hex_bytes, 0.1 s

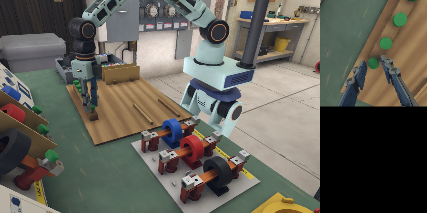R -248 417 747, 0 100 0, 27 0 96, 37. Base. Camera 491, 3 48 87, 100 -5 0

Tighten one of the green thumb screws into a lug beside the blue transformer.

807803801800800800FC0800800800
